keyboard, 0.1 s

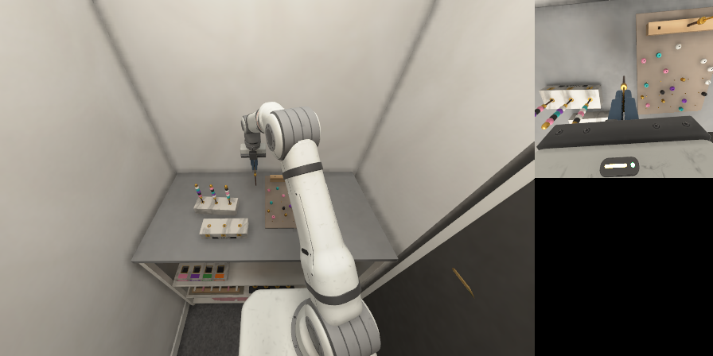R -61 554 659, 1 100 1, 100 -1 2, 3. Base. Camera 1617, 0 69 72, 100 0 0

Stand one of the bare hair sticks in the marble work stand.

> a16 s17 x2
